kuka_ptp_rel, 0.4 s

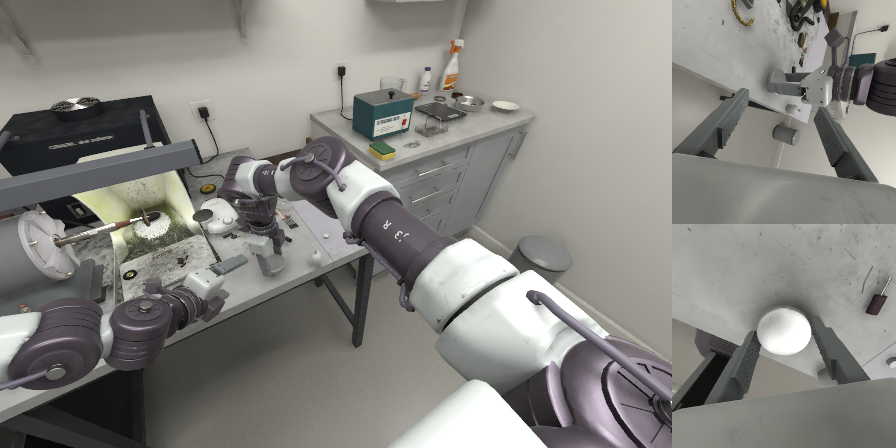R joints 92 5 -128 46 -62 27 -87, 645 -140 22, 0 0 -100, 71 -71 0, 65. L joints 95 29 -124 118 -3 -39 -10, 559 -30 130, 60 -59 -54, 7 -63 77, 88. Torso joints 701. Camera 129 -42 619, 64 -38 -67, -51 -86 0

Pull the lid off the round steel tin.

R: PTP_REL {A1 4.04, A2 0.98, A3 0.05, A4 3.69, A5 -1.45, A6 1.29, A7 1.30}
R: GRIP(53.8)
L: PTP_REL {A1 -14.84, A2 -2.29, A3 1.29, A4 -9.47, A5 22.92, A6 2.65, A7 -50.09}
L: GRIP(84.9)
SET_torso({t1 3.0})
